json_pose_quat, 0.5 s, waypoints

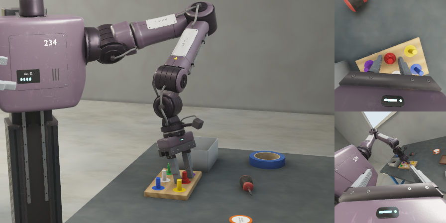R 323 -114 351, -12 98 -18, 92 4 -39, 110. L 379 347 30, 24 13 -96, 46 -89 0, 46. Camera 1751 -263 575, -90 37 -23, 38 93 0
{"right": {"position": [0.323, -0.114, 0.351], "rotation": [0.555, -0.616, -0.460, -0.317], "gripper": 0.110}, "left": {"position": [0.379, 0.347, 0.030], "rotation": [0.033, -0.962, -0.236, -0.135], "gripper": 0.046}}

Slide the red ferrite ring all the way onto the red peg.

{"left": {"position": [0.380, 0.349, 0.067], "rotation": [0.037, -0.961, -0.236, -0.143], "gripper": 0.052}}
